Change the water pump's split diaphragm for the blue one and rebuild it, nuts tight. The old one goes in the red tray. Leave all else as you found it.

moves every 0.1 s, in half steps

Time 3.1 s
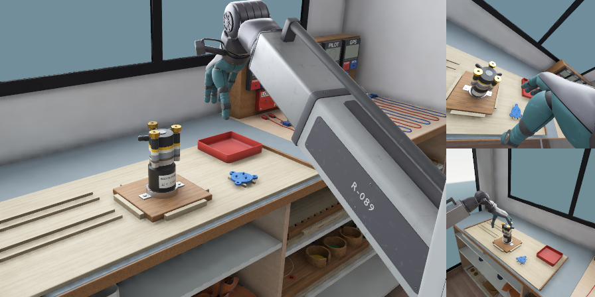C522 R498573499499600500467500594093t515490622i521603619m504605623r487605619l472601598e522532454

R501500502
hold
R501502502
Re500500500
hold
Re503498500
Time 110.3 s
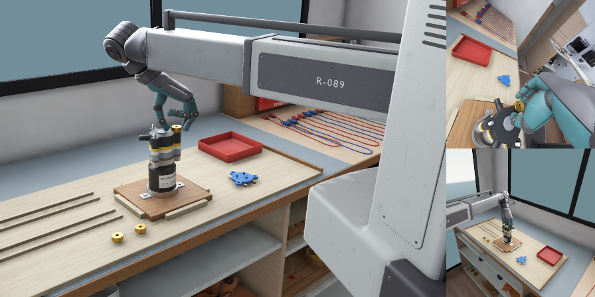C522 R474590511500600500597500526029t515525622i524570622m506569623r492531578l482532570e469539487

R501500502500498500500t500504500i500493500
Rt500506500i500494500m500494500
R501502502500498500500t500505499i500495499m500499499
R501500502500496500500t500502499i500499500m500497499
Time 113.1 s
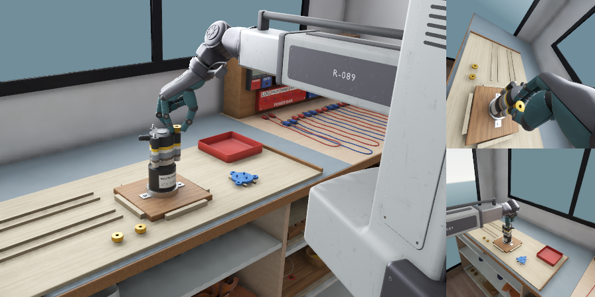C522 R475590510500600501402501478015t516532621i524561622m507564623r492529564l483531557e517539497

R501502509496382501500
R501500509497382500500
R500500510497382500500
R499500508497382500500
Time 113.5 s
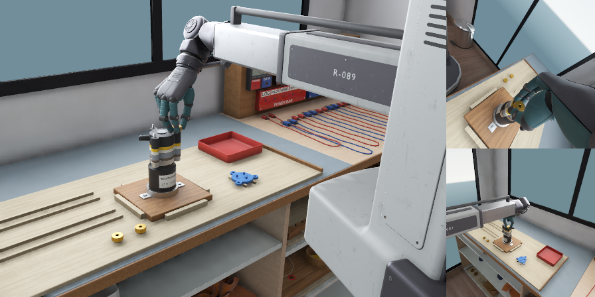C522 R475590510500600501452501412015t516533621i524561622m507565623r492529564l483531557e503539516

R499500508496388498500
R497500507496426498500t495510496
R496500505499470498500
hold
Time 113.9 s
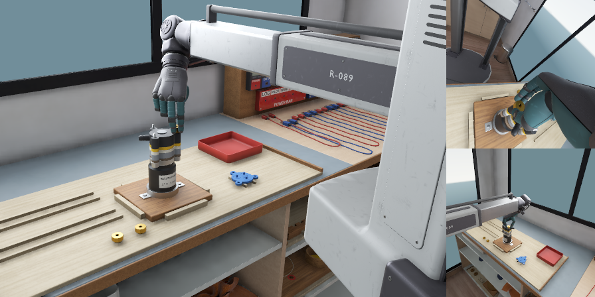C522 R475590511500600500494500400015t516533621i524562622m507565623r492529564l483531557e490539520

hold
R497500502500504500500t496508498m499493498
R498500501500516500500t499503499i500499500m500498499r500500499
R498502501500556500500t500500499i500501500m500501500r500500499
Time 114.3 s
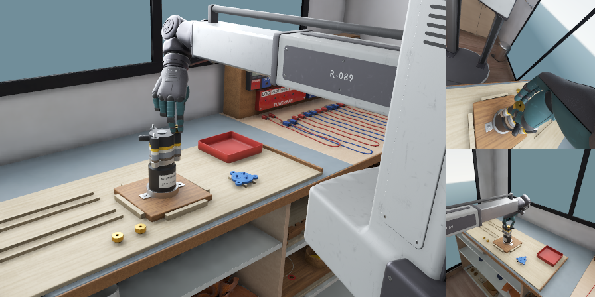C522 R475590511500600501485501401017t515532621i524562622m507566623r493529564l483531557e491539520

R498502501500598500500t500500499r499500500
R500502500501620502500t500499500i500501500m500501500r499500500
R500500500501622502500i500501500r500500499
R500500500501622502500t501499500m500502500r500500499
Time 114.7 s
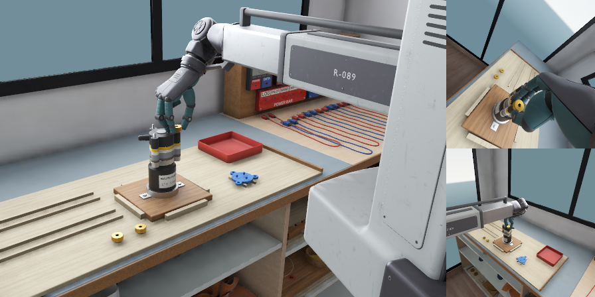C522 R475590511501600500416501446021t515529621i524564622m507567623r492529564l483531557e508539511

R500500500502622503500i500501500
R502500499502622503500
R501500502501624502500i499500500
R500500503503622500500i500499500
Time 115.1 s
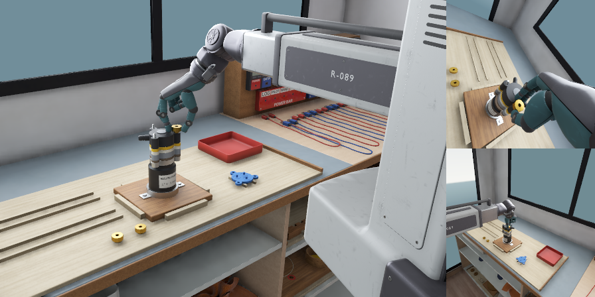C522 R475590511501600498405501532023t516529621i524565622m507569623r492529564l483531557e518539490

R500500503504618499500i500498500
R498498501506614501500t500501500
R498498501506614501500
R498498504503616500500
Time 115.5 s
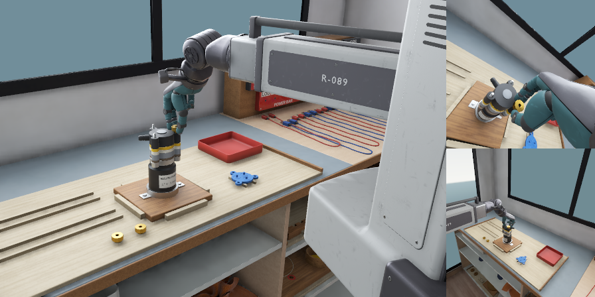C522 R474590510500600499459501591022t516529621i524564622m507569623r492529564l483531557e510539473

R499498506502620499500
R499498506503622498500
R499498506503624498500
R501498504503624498500
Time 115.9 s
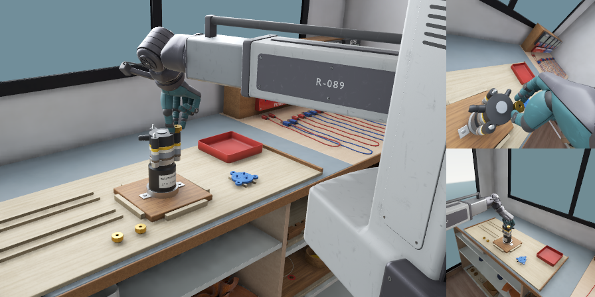C522 R474591511498600500545501589022t515529621i524563622m507569623r492529564l483531557e489539470

R501498504500624497500
R502498503499624498500
R502498503499622498500
R502498503498588497500
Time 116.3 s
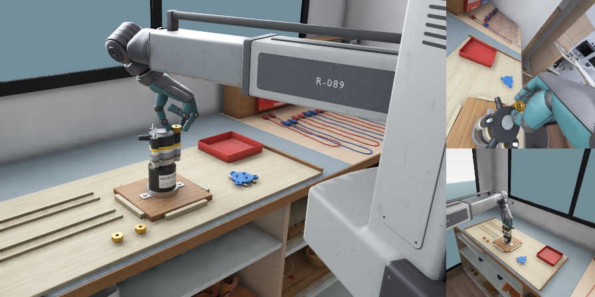C522 R474591511499600501597501524021t515530621i524563622m507569623r492529564l483531557e471539484

R501498504498540497500t500499500i500501500r500500501l500500501
hold
hold
Rt500500501i500501501m499497500r499503513l500501514
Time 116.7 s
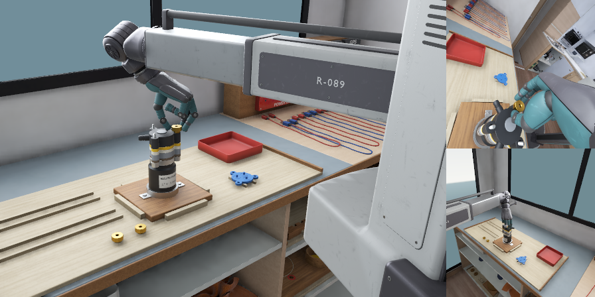C522 R474590511500600500599500515023t515529621i524564622m507569623r492529566l483531558e468539489

Rt500503501i500499501m499495500
R501500502500498500500i500497500m500494500
R501500502500496500500t500504500m500500499
R501500502500494500500t500503499i499498500m500497499l500501501
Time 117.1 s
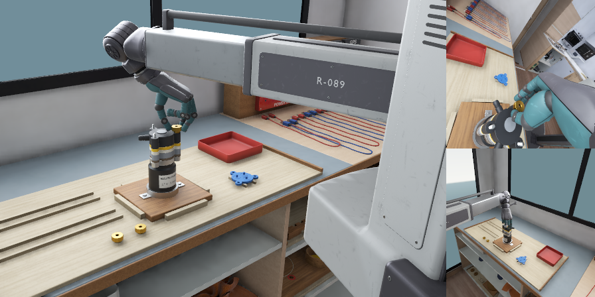C522 R474590511500600500598500517019t515530622i524563623m506567623r491532579l482532570e468539489

R501500502500492500500t500509497i499496499m500494498r500499496l501500498
R501500502500490500500t501510497i499495499m500493498l501499496
R501500502500480500500t500509497r500499496l502499496
R501500502500442500500t500510497i499495499m500493498r500499496l502499496
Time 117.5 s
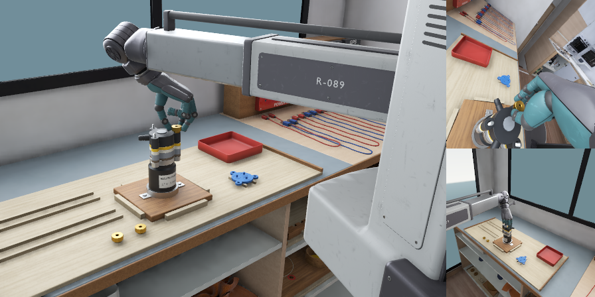C522 R474590511500600500595500530016t516532622i524561623m506566623r492531575l483531566e469539487

R500500500498402501500r500499496l502500496
R502498499499382498500m500493497r500499496l501499496
R503498500500380500500t499511496m499492497r500499496l501499496
R504500499500378500500t499513495i500495499r500499496l500500497
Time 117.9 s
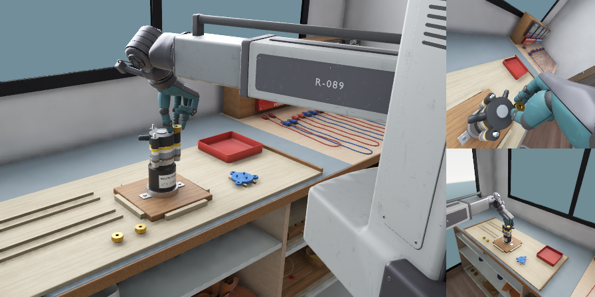C522 R474590511500600499542501591015t517532622i523560622m506564623r492530571l484530561e484539472

R504500499500378500500t498514495r500499496
R504500499500378500500r500499496l500500498
R506502501498378501500i499496499r500499496l500501498
R507502503500382503500t496513495r500500496
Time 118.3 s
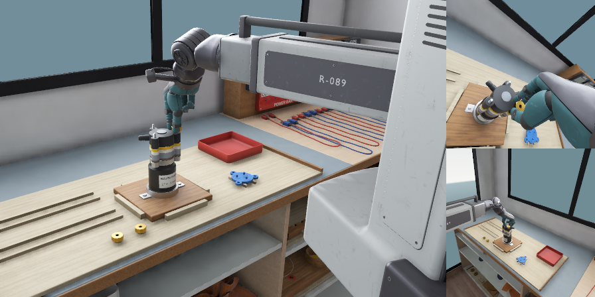C522 R474590510501600499456502590014t518532621i524560622m506564622r492528567l483530558e505539471

R507502503500384503500
R508502504498384501500
R506502505498384501500t495513496r500500497
R505502506497382502500
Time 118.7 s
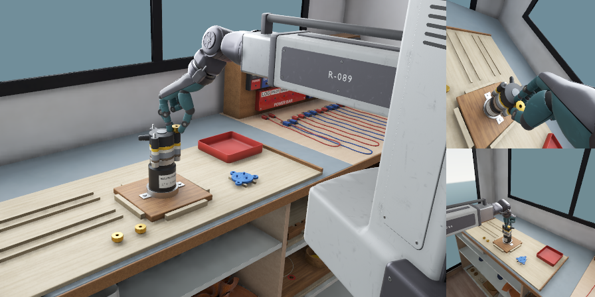C522 R475590510501600501404501528014t518533621i524560622m506564623r492529565l483531557e517539484

R506502508497380502500
R504502509497378502500
R504502509497378502500
R501500509497378500500t494513495l501500500
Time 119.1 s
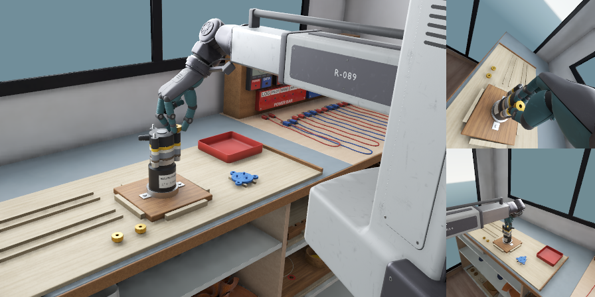C522 R475590510500600501417500444014t517533622i524560622m506564623r492529565l483531557e513539506

R500500510497378500500
R499500508496378498500
R499500508496382498500
R496500508497420500500
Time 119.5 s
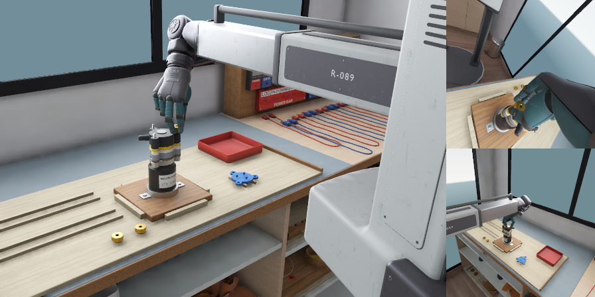C522 R476590511499600501487501401014t516533621i524560622m506565623r492529564l483531556e494539519

R496500505497464500500
hold
hold
R497500502500506500500t496510496m500493497
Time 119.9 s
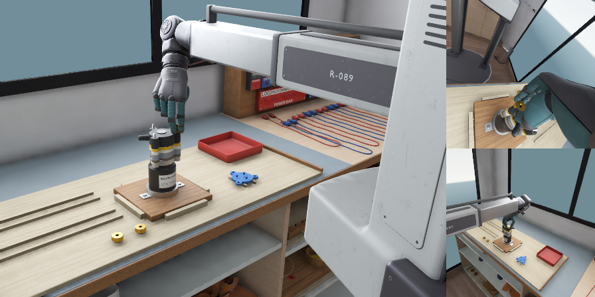C522 R476590511500600500494500400014t516533621i524561623m506565623r492529564l483531556e490539521

R497500502500518500500t498504499i500498500m500497499r500500499
R498500501500556500500t500499500i500501500m500501500r500500501
R497502500500596500500r499500500
R497502500500618500500r500500499
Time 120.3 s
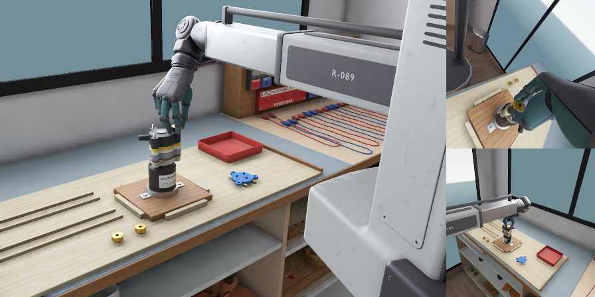C522 R475590511501600500448500415019t515530622i524562623m506567623r492529565l483531556e499539518

R500500500501624502500t500500499i500501500m500501500r500500499
R500500500501624502500t500499499i499502500m500503500
R500500500501622502500t500496500i499506500m500505500r500500502l500500502
R501500502503622500500i499507500r499501505l500499505
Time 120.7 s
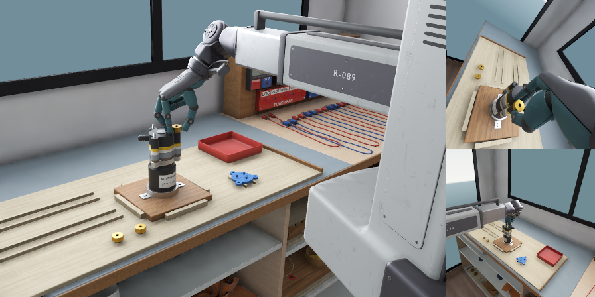C522 R475590510501600499401501488025t515528621i524566623m506570623r493529566l483531557e515539501

R501500502504622502500i500505500r499501505l499501507
R498500501504620502500i500502500l500500508
R498500501503618500500r499502505l499501508
R498500504504614499500m501499500r500502505l500501506
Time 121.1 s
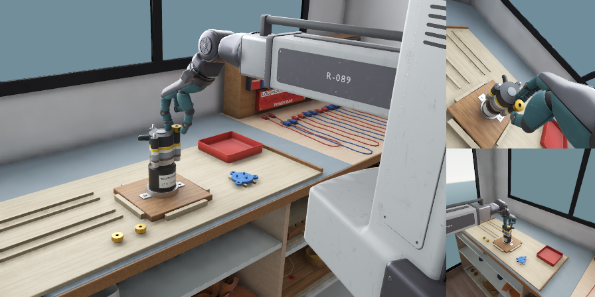C522 R475590510500600498427501568029t515526622i523569623m506571623r491530573l482531566e516539480

R498498504504612499500m501498500r500501503l500501505
R500498503504614499500r500501503
R501498504503620498500r500500502l500501502
R499498506503624498500l500501502
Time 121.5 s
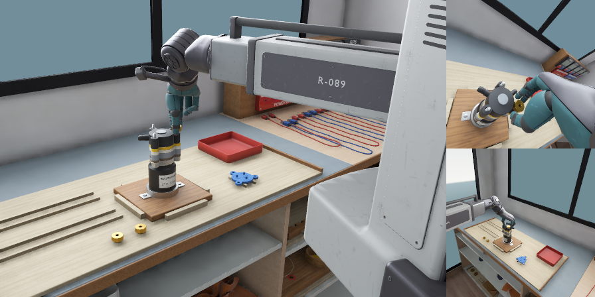C522 R474590511499600499502501600028t515526622i523569623m507569623r492532577l482532569e501539469

R499496506503624498500
R501498504502624499500
R502498503500624497500
R502498503498622497500
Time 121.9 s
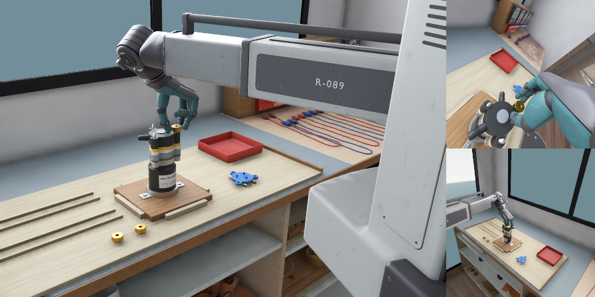C522 R474590511498600501579501561028t515526622i523569623m507569623r492531578l482532570e479539475

R502498503498622497500
R502498503498588497500
R500500503498540497500
R501498502
